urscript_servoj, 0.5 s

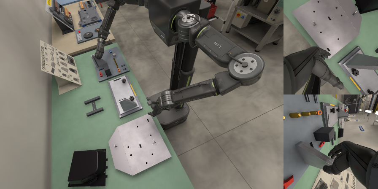R joints 85 66 -126 90 11 19 4, 543 -317 996, 71 0 -71, 0 100 0, 32, tips 13 17 105, 18 61 106, 3 61 106, -11 62 102, -23 63 92. L joints 77 98 -113 121 89 -35 109, 352 331 1021, 23 -84 -48, -17 -53 83, 81, tips 13 11 103, 17 -89 104, 3 -90 105, -11 -90 102, -24 -88 86. Torso joints 891. Base. Camera 469 699 1701, -13 -56 -82, -92 38 -11
servoj([1.4791, 1.1542, -2.1954, 1.5626, 0.1893, 0.3236, 0.0764]) # right
rq_move(155) # right
set_thumb([0.013, 0.017, 0.105]) # right
set_index([0.018, 0.061, 0.106]) # right
set_middle([0.003, 0.061, 0.106]) # right
set_ring([-0.011, 0.062, 0.102]) # right
set_little([-0.023, 0.063, 0.092]) # right
servoj([1.3465, 1.7102, -1.9709, 2.1181, 1.5581, -0.6119, 1.9064]) # left
rq_move(0) # left
set_thumb([0.013, 0.011, 0.103]) # left
set_index([0.017, -0.089, 0.104]) # left
set_middle([0.003, -0.090, 0.105]) # left
set_ring([-0.011, -0.090, 0.102]) # left
set_little([-0.024, -0.088, 0.086]) # left
set_torso([0.891])
set_base([0.000, 0.000, 0.0000])

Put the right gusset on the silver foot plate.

servoj([1.4258, 1.1049, -2.1591, 1.4894, 0.2114, 0.3393, 0.0584]) # right
rq_move(247) # right
set_thumb([0.013, 0.026, 0.105]) # right
set_index([0.018, 0.049, 0.106]) # right
set_middle([0.003, 0.050, 0.106]) # right
set_ring([-0.011, 0.052, 0.102]) # right
set_little([-0.023, 0.053, 0.092]) # right
servoj([1.3464, 1.7109, -1.9710, 2.1186, 1.5589, -0.6117, 1.9055]) # left
set_thumb([0.013, 0.010, 0.103]) # left
set_middle([0.004, -0.089, 0.105]) # left
set_ring([-0.010, -0.089, 0.103]) # left
set_base([0.000, 0.000, -0.0001])
